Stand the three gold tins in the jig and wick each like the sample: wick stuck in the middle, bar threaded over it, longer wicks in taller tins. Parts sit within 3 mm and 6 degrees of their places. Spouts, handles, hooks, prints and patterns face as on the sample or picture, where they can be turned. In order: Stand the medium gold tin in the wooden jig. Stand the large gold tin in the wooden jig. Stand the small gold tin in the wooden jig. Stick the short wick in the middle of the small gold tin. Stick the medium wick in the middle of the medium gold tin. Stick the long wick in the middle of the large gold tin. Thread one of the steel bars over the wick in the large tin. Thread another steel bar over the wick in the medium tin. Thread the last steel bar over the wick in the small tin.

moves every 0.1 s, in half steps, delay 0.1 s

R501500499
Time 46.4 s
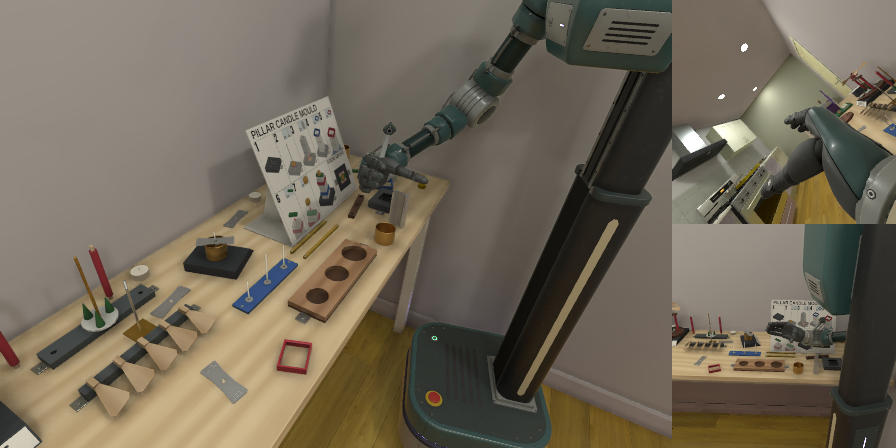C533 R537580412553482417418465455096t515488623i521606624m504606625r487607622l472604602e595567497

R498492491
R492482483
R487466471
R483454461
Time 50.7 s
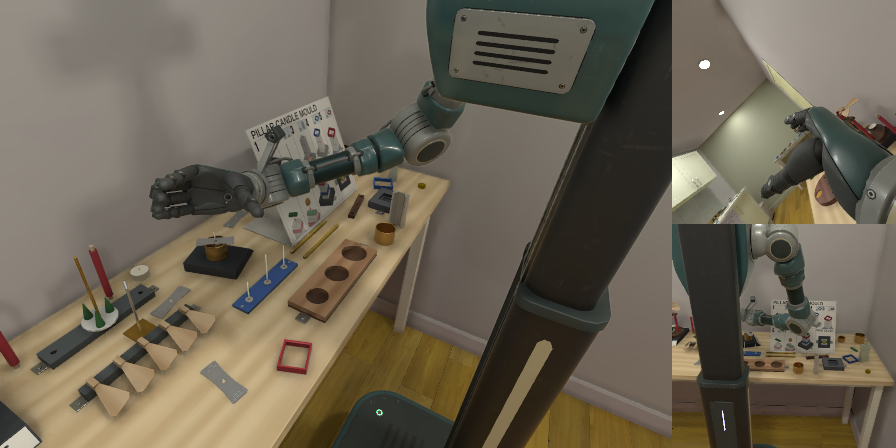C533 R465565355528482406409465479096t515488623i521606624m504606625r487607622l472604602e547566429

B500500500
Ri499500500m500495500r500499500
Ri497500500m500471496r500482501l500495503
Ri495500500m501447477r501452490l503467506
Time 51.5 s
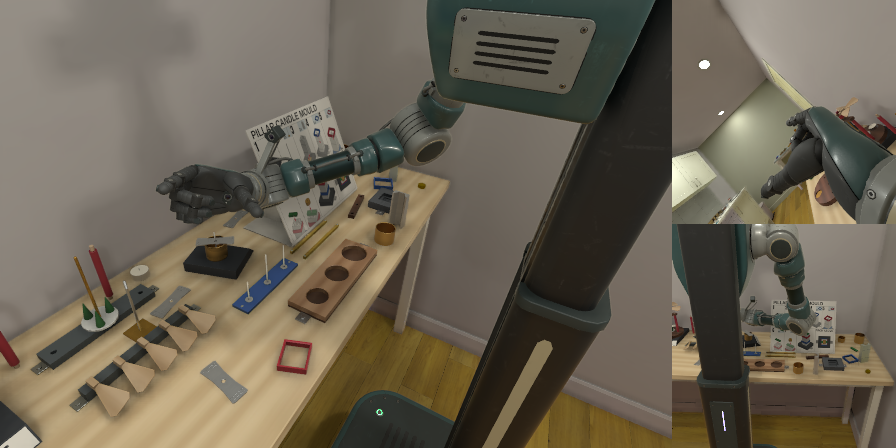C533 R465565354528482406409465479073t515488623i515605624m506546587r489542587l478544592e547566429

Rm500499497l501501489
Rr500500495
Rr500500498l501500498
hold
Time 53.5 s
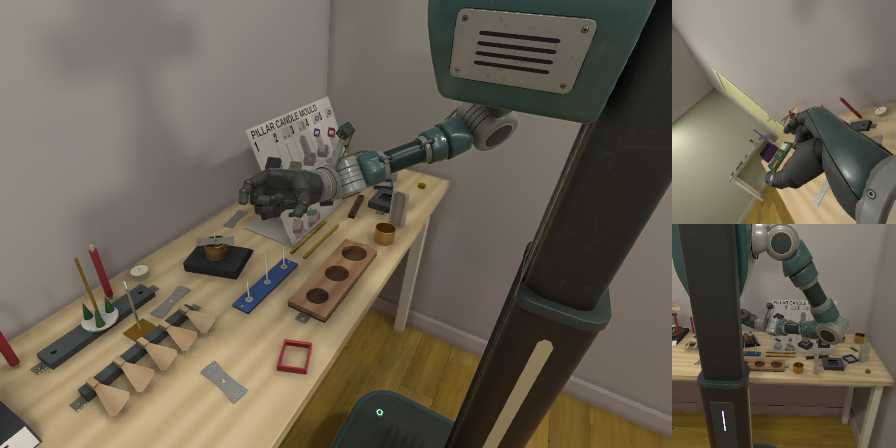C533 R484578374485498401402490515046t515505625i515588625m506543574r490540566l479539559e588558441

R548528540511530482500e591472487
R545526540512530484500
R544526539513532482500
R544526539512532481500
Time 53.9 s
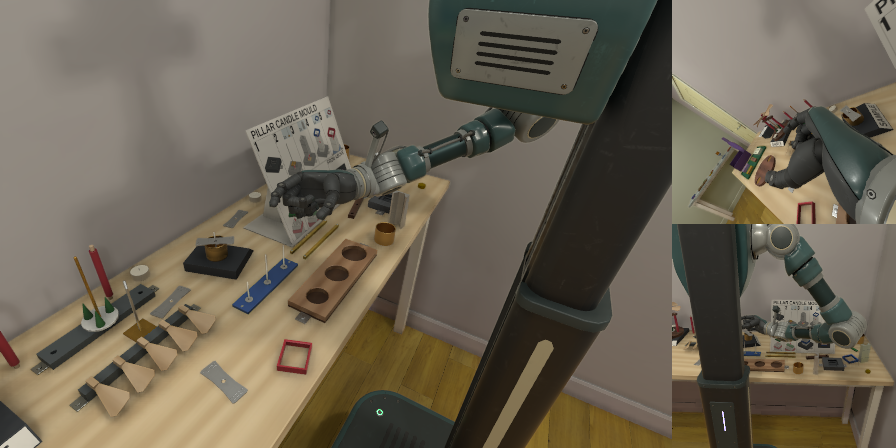C533 R491583383466508406406499534046t515505625i515588625m506543575r490540566l479539559e602554439

R545526537512532481500
R544524536512532481500
R542524537513532482500
R541524536512530484500
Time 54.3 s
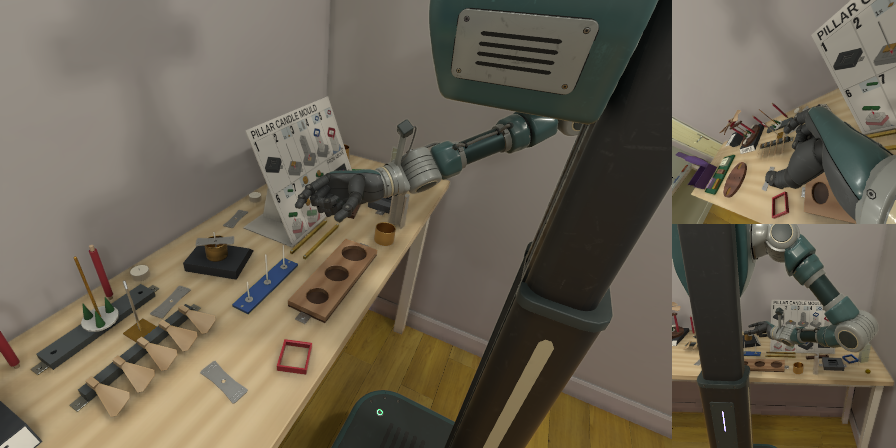C533 R500589391447523418417507555046t515505625i515588625m506543575r490540566l479539559e618547432

R541526536511532482500
R539526537512532481500
R539526537512532481500
R539524537513532482500
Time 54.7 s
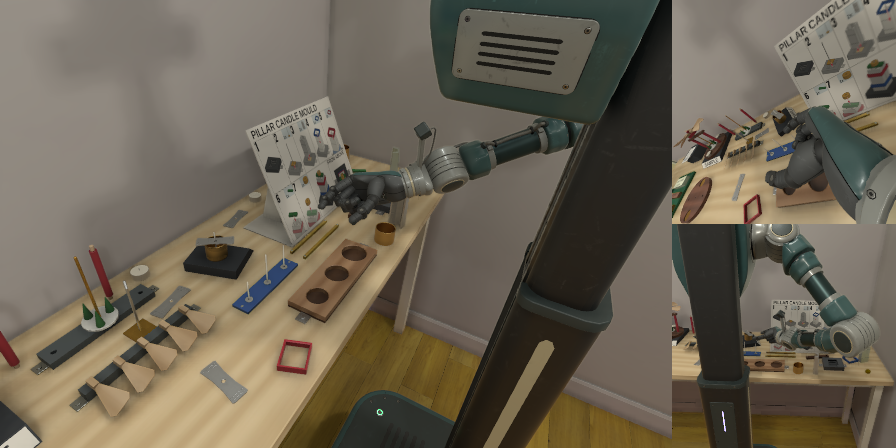C533 R509595400434538435433511574046t515505625i515588625m506543575r490540566l479539559e630541418

R542526537513532482500
R541526539512532481500
R541526539512532481500
R541528541512532481500
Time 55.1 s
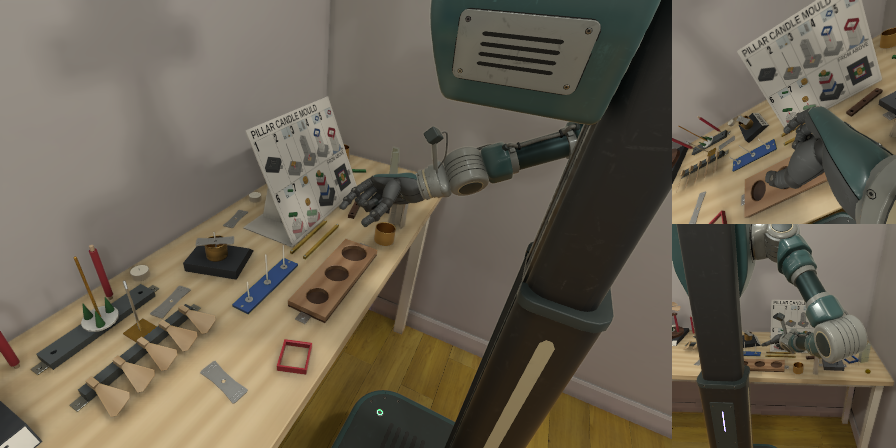C533 R518601410428552455454512588046t515505625i515588625m506543575r490540566l479539559e636537400

R542528540512532481500e498492421
R542530540512530481500e489496423
R543530544513530482500e481502420
R543532544512532481500e474506421
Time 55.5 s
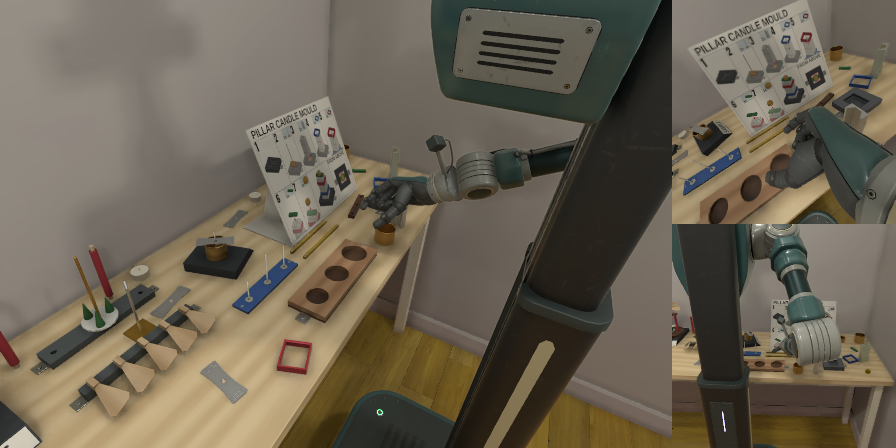C533 R529608421428567480479507598046t515505625i515588625m506543575r490540566l479539559e635536378

R541530541511530482500e470510432
R534528537511524485500e467512443
R524526529509518489500e472514458
R516522520506512492500e476514471
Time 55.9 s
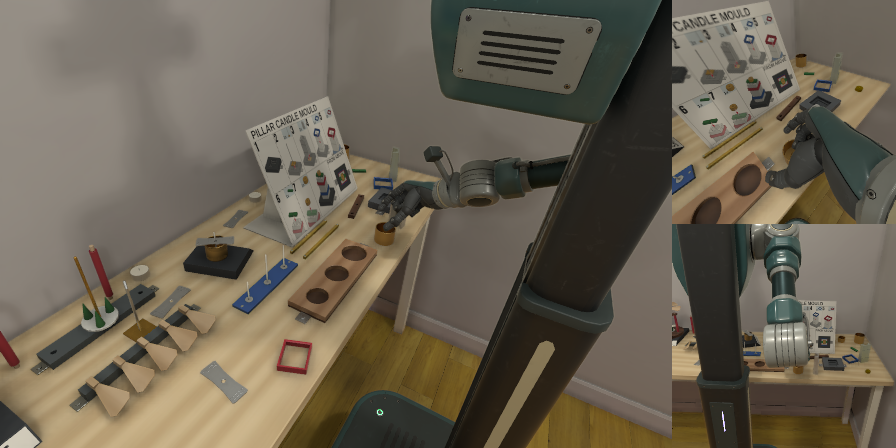C533 R537614430434575498498501600046t515505625i515588625m506543575r490540566l479539559e629538366

R508514512503508494500e485508484
hold
hold
hold
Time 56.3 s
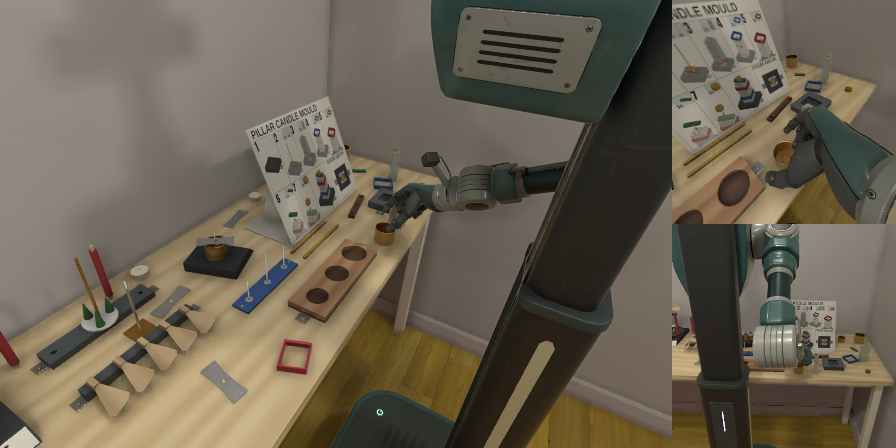C533 R538616431436577501501500600046t515505625i515588625m506543575r490540566l479539559e627539364

hold
hold
R497500500
R496500501
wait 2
R499502501
R500514508
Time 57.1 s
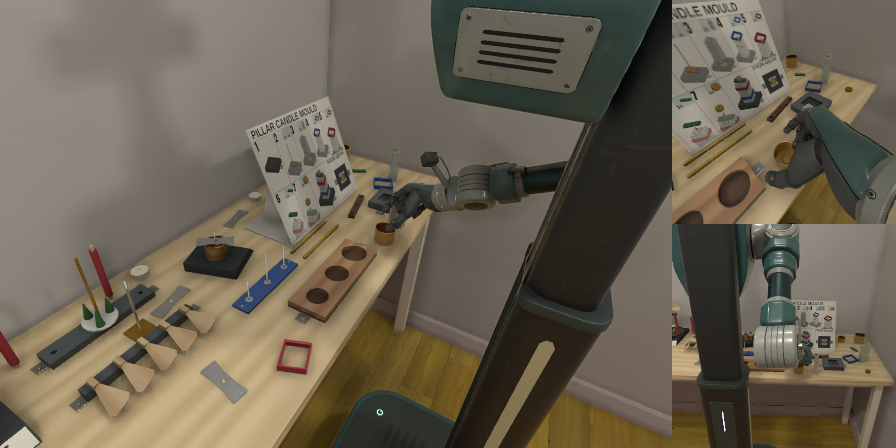C533 R538616432436577501501500600046t515505625i515588625m506543575r490540566l479539559e626539365

R502526517
R502536517
R500540511t500502500i500496500
R498534504t500504500i500494500
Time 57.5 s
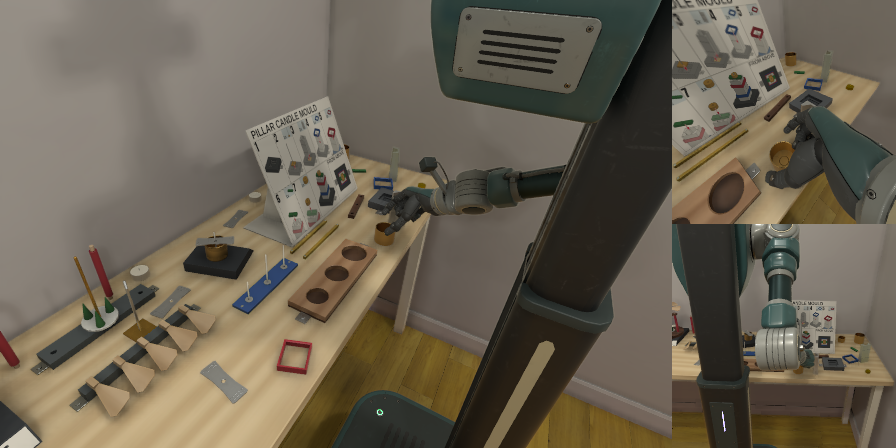C533 R539622435436577501501500600046t515505625i515588625m506543575r490540566l479539559e623544366

R497526500i500494500
R499514499t500504500i500495500
Rt500503500i500495500
Rt500503500i500495500
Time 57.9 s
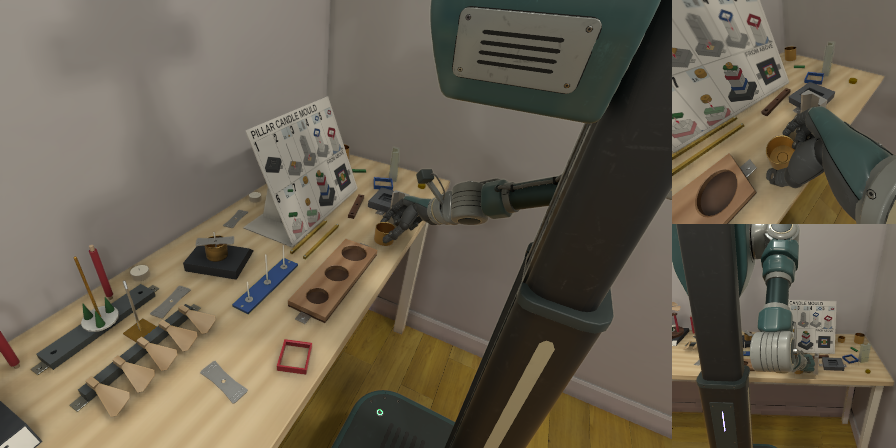C533 R539627435435576501501500600039t515509625i515581625m506543575r490540566l479539559e621545365

Rt500503500i500495500
Rt500504500i500495500
Rt500504500i500496500
Rt500504500i500496500
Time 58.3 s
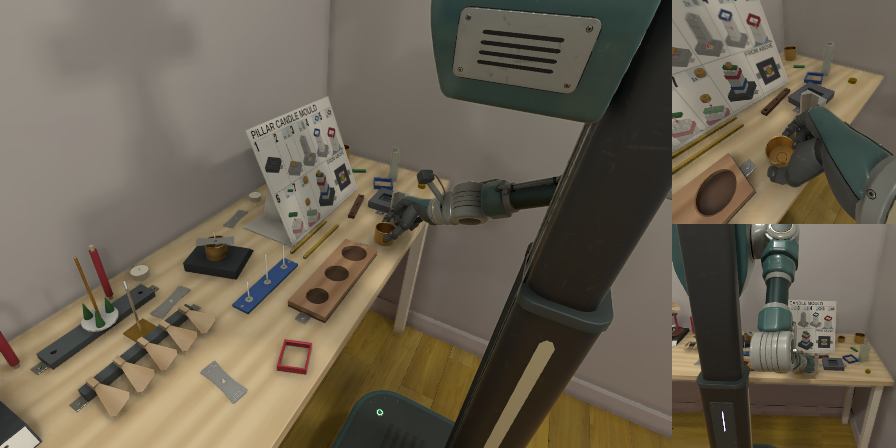C533 R539627435436577501501500600032t515512625i515575625m506543575r490540566l479539559e621545365

Rt500501500i500498500
Rt500506499i500494499m500500498r500500499l500500499
Rt501510499i501490498m500500497r500500497l501500497
Rt501511499i501489498m500500497
Rt500512499i501488498m500500497r500500497
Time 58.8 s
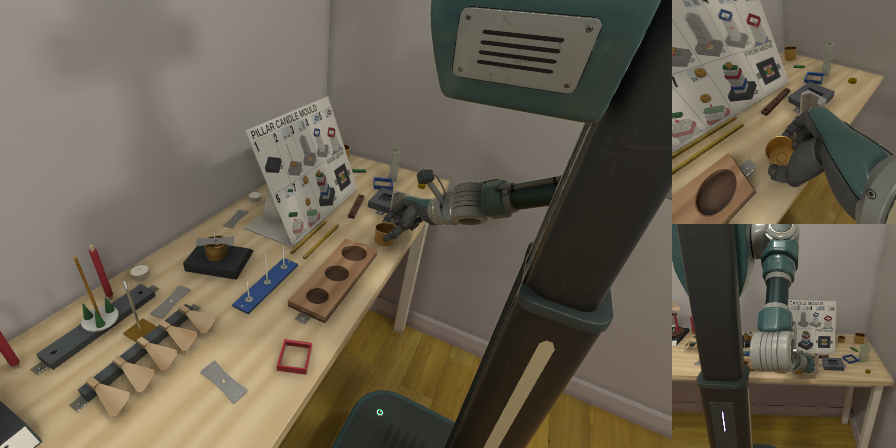C533 R539627435436577501501500600029t515515624i515573625m506543572r490540563l479539557e621545365

R499500501m500500497r500500497l501500498
Rm500500497l500500498
Rt501512498m500500497r500500497l500500498
Rm500500497r500500497l500500498
hold
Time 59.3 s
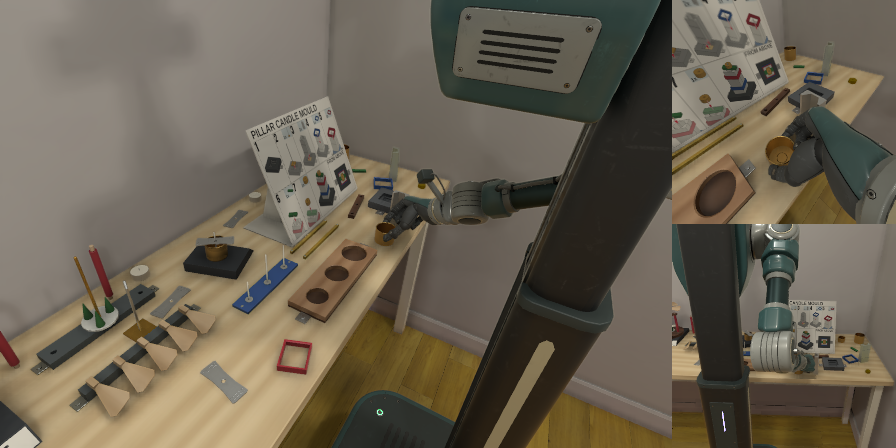C533 R539627435436577501501500600028t515515624i515573625m506543568r490540560l479540554e621545365

Rm500500497r500501498l500501498
R497490500
R496470498
R485460484500492500500t500512499m500501498r500501499l500501499
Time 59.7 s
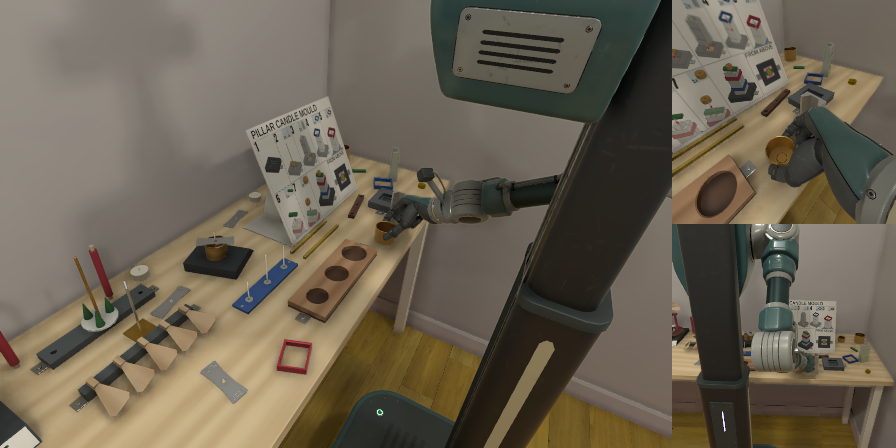C533 R539625435436577501501500600028t515515624i515573625m506543565r490540558l478540552e622545365

R465466462500478500500
R449476444500466500500e536490557
R442486437500462500500m500501499r499501499l500501499e530498568
R442494434500462500500e520504572
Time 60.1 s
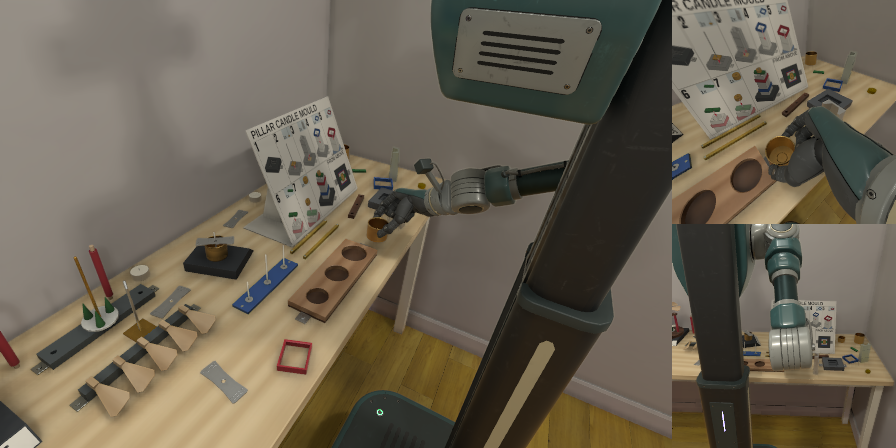C533 R530618424437577488480500598029t515515624i515573625m506545563r490541557l478542551e630542376

R442496434500462500500
R442496434500462500500r500502499
R442494434499462501500
R445496440499464501500
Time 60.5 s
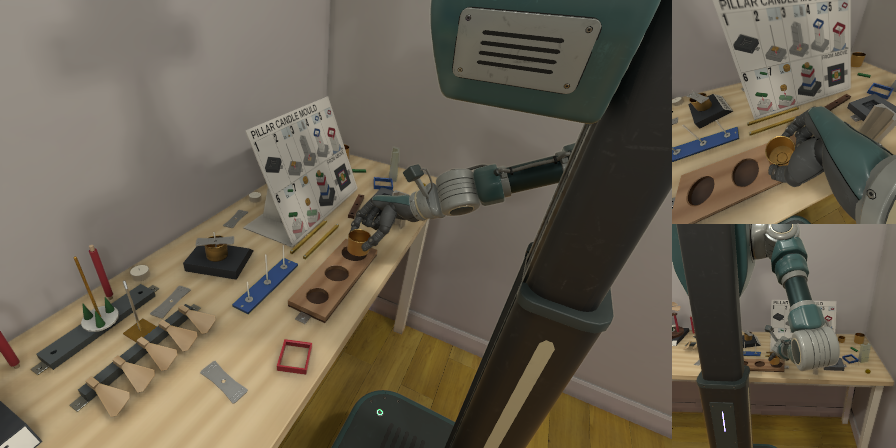C533 R518617409443576471454500589029t515515624i515573625m506545562r490543556l478542551e630545391

R451498447500470500500
R464502457500476500500
R476506471499484499500
R485506484499490499500e489510535
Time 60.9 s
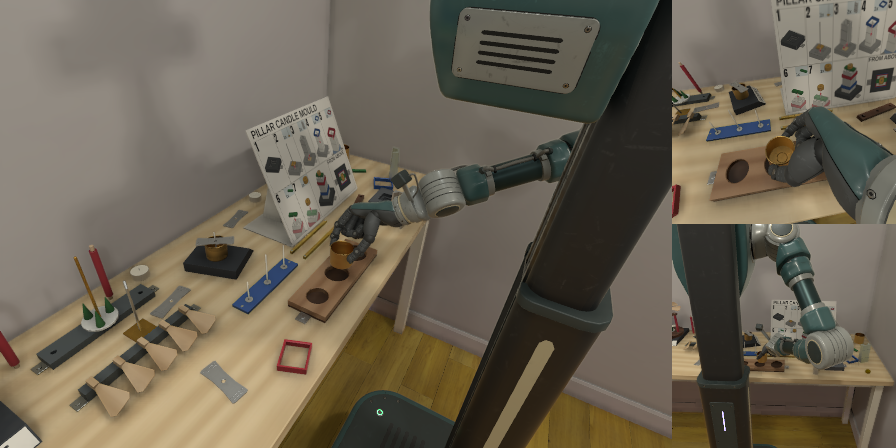C533 R511618400448576462440500580029t515515624i515573625m506545562r490543556l478542551e626549401

R492502494500496500500e495504521
hold
R500500500
hold
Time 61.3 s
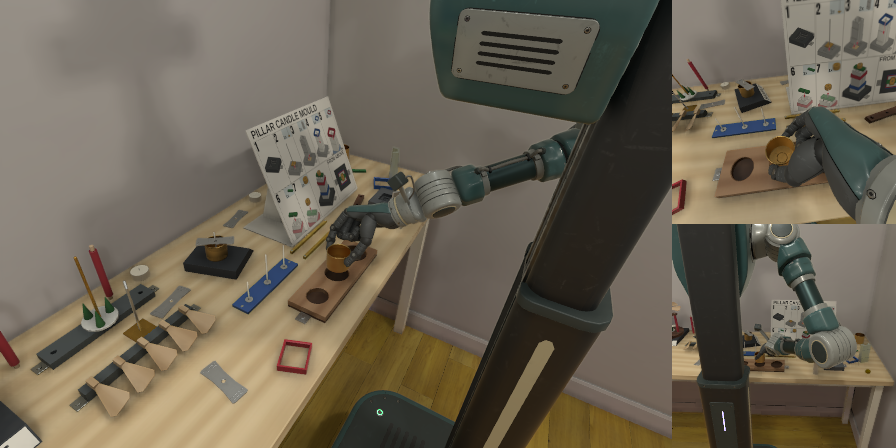C533 R510618399449576460438500578029t515515624i515573625m506545562r490543556l478542551e625550405

R499508499
R497518497
R497524497
R499524499
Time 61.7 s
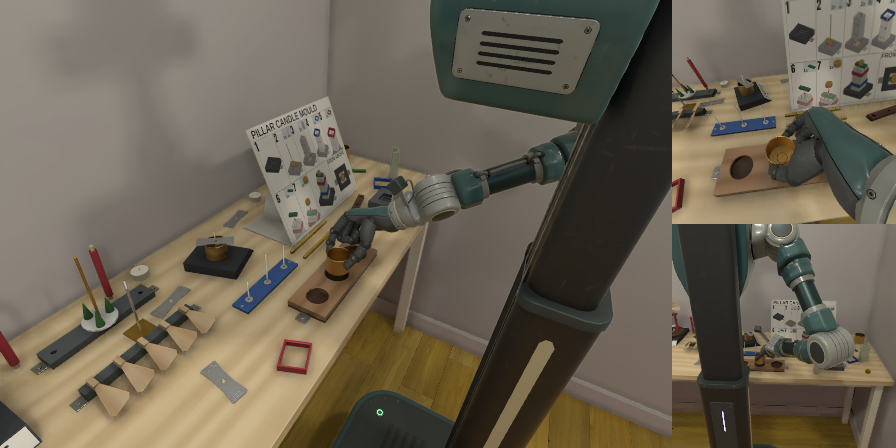C533 R510621399449576460438500578029t515515624i515573625m506545562r490543556l478542551e624551404

R499522499
R499520499
R499516499
hold
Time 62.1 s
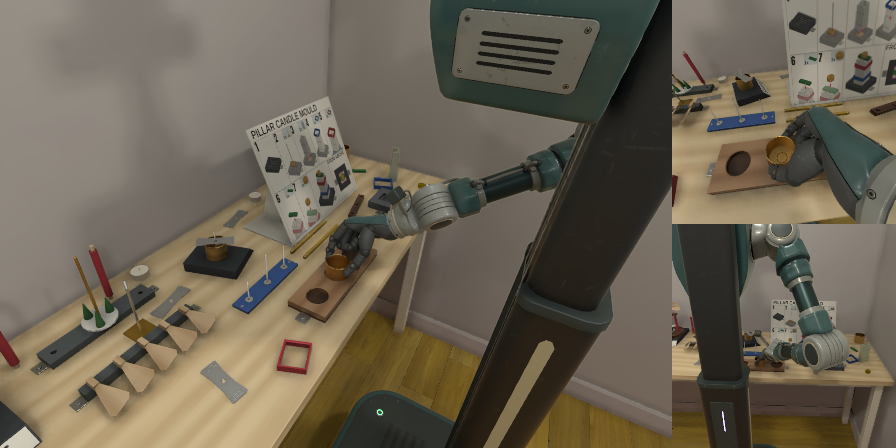C533 R510625399449576460438500578029t515515624i515573625m506545562r490543556l478542551e623552401

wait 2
Rt500509499i501491499
Rt500503500i500497500
Rt500499500i500501500
Rt500499500i500501500
Rt500498500i500502500
Rt500498500i500502500
Rt500495500i500507500m500499502r500499501l500499501
Rt500495500i500509500m500499506r500499502l501498504
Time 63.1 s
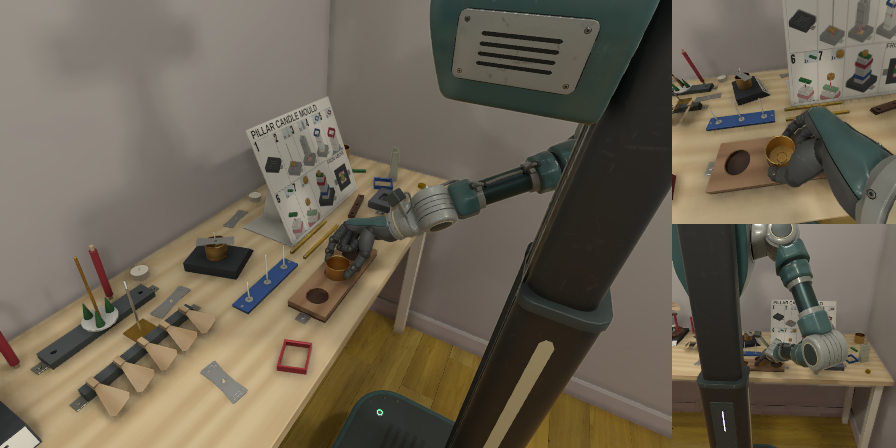C533 R510626399449576460438500578034t515512625i515576625m506545562r490543556l478542551e623552401

Rt500497500r500498506l500499503
Rm500500506r500499504l501498505
Rm500500506r500498506l500500503
Rt500501500r500499505l500500503
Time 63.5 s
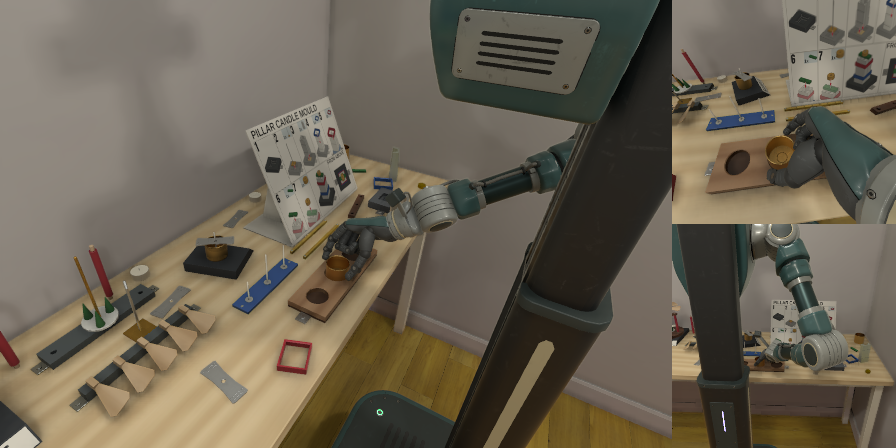C533 R510626399449576460438500578041t515508625i515584625m506544569r490541561l478540555e623553401

Rm500500504l500500502
Rr500500502
Rr500500501l501500501
R499498499l501500501
R500480500
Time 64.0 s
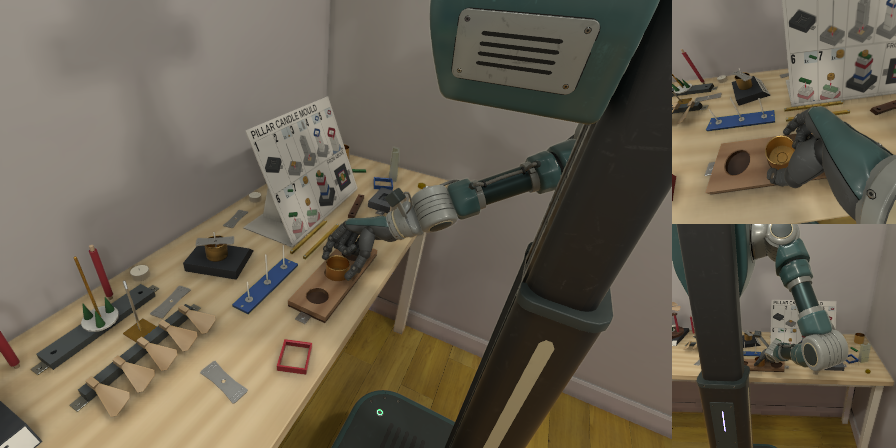C533 R510625399449576460438500578040t515509625i515585625m506544574r490540566l478540558e623553401

R504460504
R507442526500506500500l500499501
R513434550500514500500t500496500i500503500
R517444577500520503500i500504500e529466525
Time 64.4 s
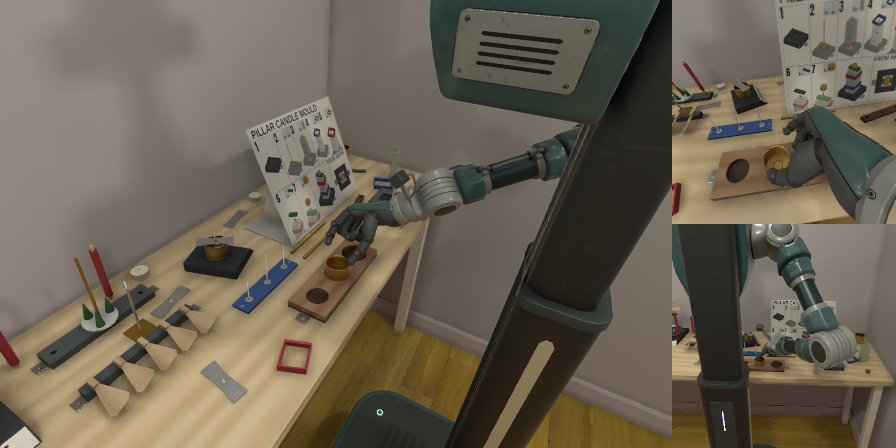C533 R511616403448576462440500580040t515509625i515585625m506544574r490540566l479539559e626549405

R519460591500524503500e522470521
R518472600500526503500e516476515
R520476601500526503500e514480512
R521482603501526501500e511484512
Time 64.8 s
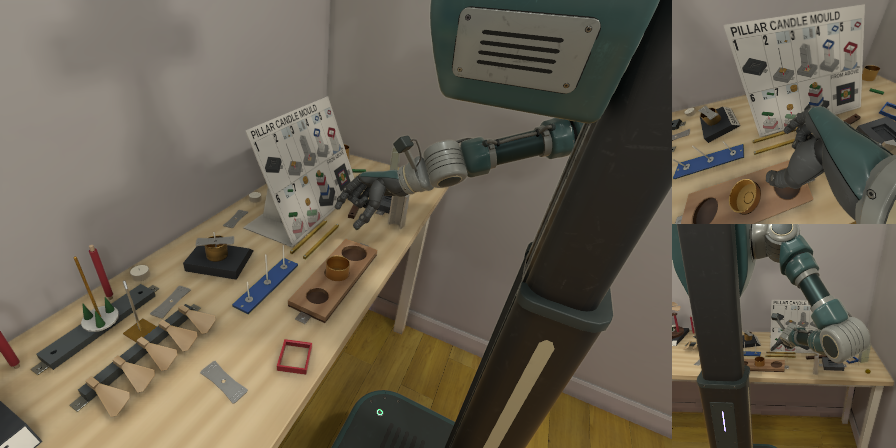C533 R515607423441575471455499589046t515505625i514588625m506544574r490540566l478539560e631543409

R521482603501526501500e508486514
R521484603501526501500e505488517
R521486603500526503500e503492519
R524488603500526503500e499494520
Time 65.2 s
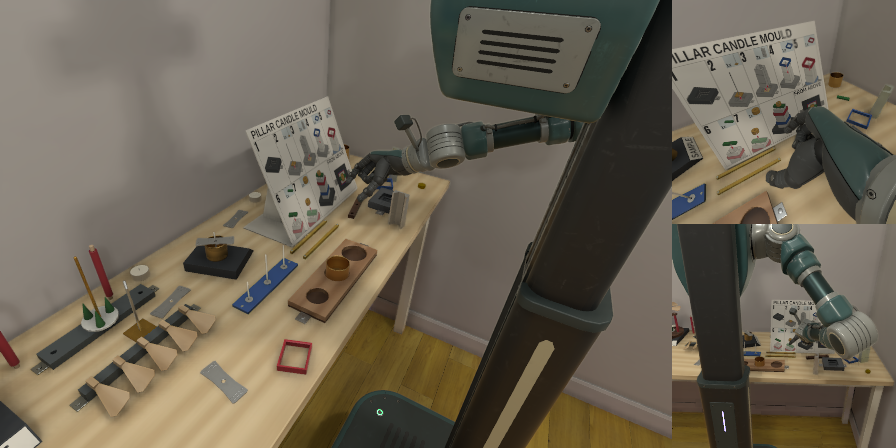C533 R520603449435574484475499597046t515505625i514588625m506544574r490540566l478539560e632539414

R524490603501524501500
R524492603501524501500
R521490603500526503500
R523492601500526503500e490500531
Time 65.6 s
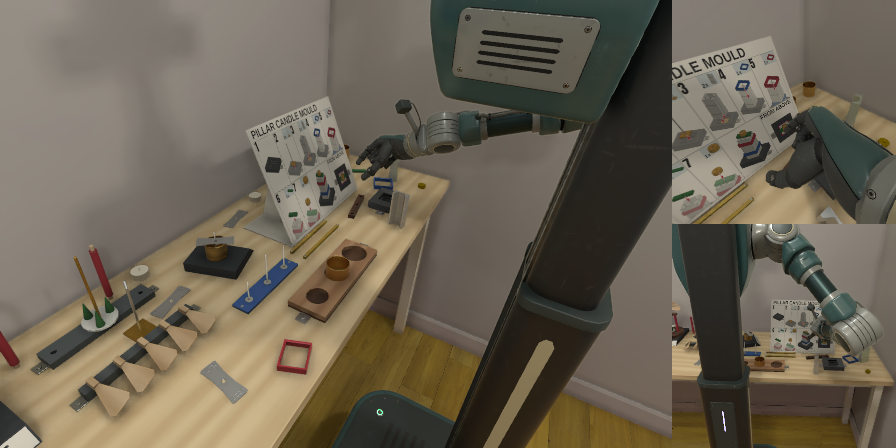C533 R525601472431573496493499600046t515505625i514588625m506544574r490540566l478539560e631539419

R523494601501524501500
R521496603501524501500
R520498604500524500500
R513500605500524500500e470510544
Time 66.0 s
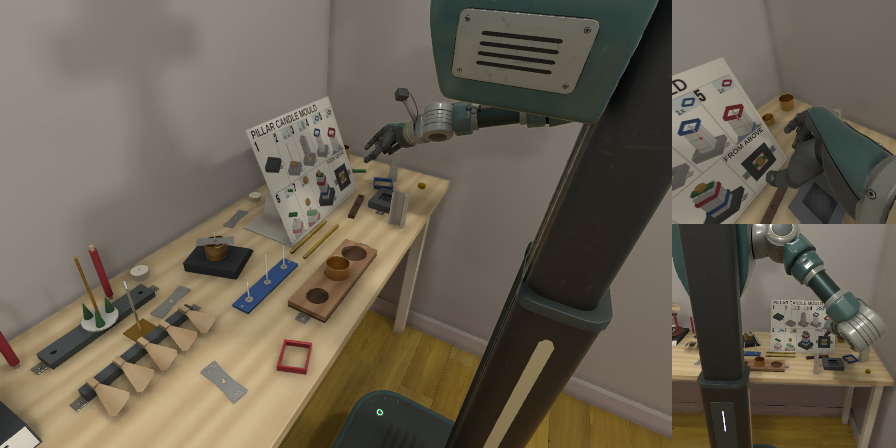C533 R529600492430572507508499600046t515505625i514588625m506544574r490540566l478539560e629539424

R507502605500524503500e464514547
R500508603500524503500e454520545
R493514602501524501500e443526544
R480520600500522500500
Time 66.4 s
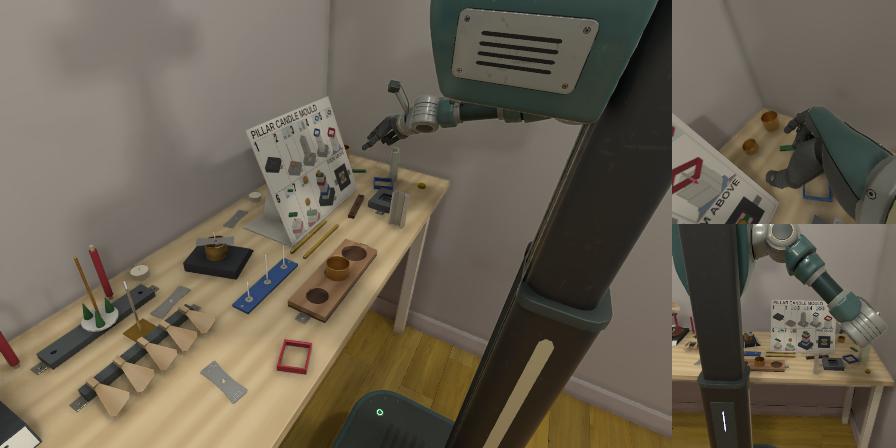C533 R530601515431570518525499597046t515505625i514588625m506544574r490540566l478539560e622542434

R469526596500522500500
R458532590500520500500
R451538580500516500500
R453536567501514501500
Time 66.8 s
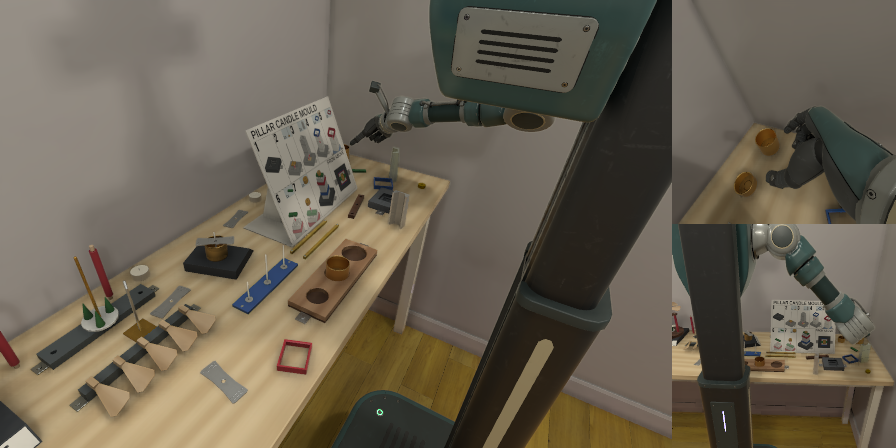C533 R523608536434570528540500592046t515505625i514588625m506544574r490540566l478539560e604550442

R458530555501512501500
R469522537500508500500e428510520
R481514523500506500500e451502518
R493506510
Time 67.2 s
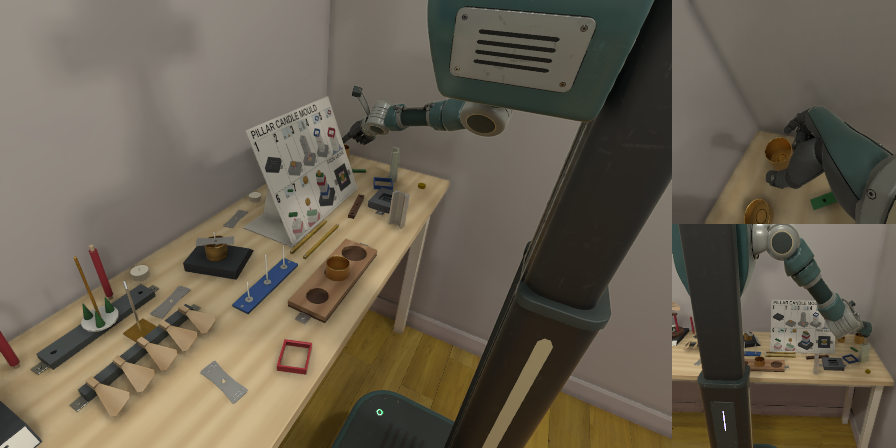C533 R515614548436569534547500588046t515505625i514588625m506544574r490540566l478539560e583555448

R497500500
hold
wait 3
R502498496
R503496494
